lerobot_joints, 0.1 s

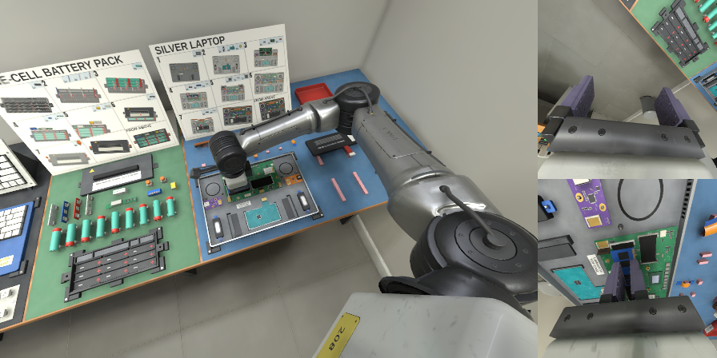R joints 70 46 -85 113 74 -87 7, 463 -193 46, 0 -1 -100, 87 -49 0, 12. L joints 125 60 -112 93 107 -98 31, 511 403 334, 0 0 -100, 0 -100 0, 94. Torso joints 301. Base. Head -48 62. Camera 203 -48 611, 31 -35 -88, -74 -67 0
{"right_j1.pos": 70.3, "right_j2.pos": 45.5, "right_j3.pos": -85.1, "right_j4.pos": 112.8, "right_j5.pos": 73.6, "right_j6.pos": -87.2, "right_j7.pos": 6.5, "right_grip.pos": 13, "left_j1.pos": 125.0, "left_j2.pos": 59.9, "left_j3.pos": -111.8, "left_j4.pos": 93.2, "left_j5.pos": 107.4, "left_j6.pos": -98.1, "left_j7.pos": 31.2, "left_grip.pos": 100, "t1.pos": 301.1, "forward.pos": 0.0, "left.pos": 0.0, "turn_left.pos": 0.0, "pan.pos": -48.0, "tilt.pos": 61.9}

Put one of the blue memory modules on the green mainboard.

{"right_j1.pos": 70.1, "right_j2.pos": 45.4, "right_j3.pos": -85.2, "right_j4.pos": 112.6, "right_j5.pos": 73.4, "right_j6.pos": -86.9, "right_j7.pos": 6.3, "right_grip.pos": 11, "left_j1.pos": 125.0, "left_j2.pos": 59.9, "left_j3.pos": -111.8, "left_j4.pos": 93.1, "left_j5.pos": 107.4, "left_j6.pos": -98.1, "left_j7.pos": 31.2, "left_grip.pos": 100, "t1.pos": 301.1, "forward.pos": -0.1, "left.pos": 0.0, "turn_left.pos": 0.0, "pan.pos": -47.9, "tilt.pos": 61.9}
